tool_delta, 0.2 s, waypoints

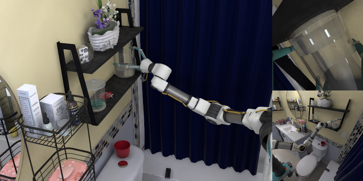R -82 719 1762, -69 0 72, -37 -86 -35, 144, tips 0 -66 200, 87 51 198, -58 36 200. Base. Camera 2079, -2 47 88, 100 4 0

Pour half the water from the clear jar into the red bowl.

R499504499499500500486t500507500i476485508m508503500 B500499500
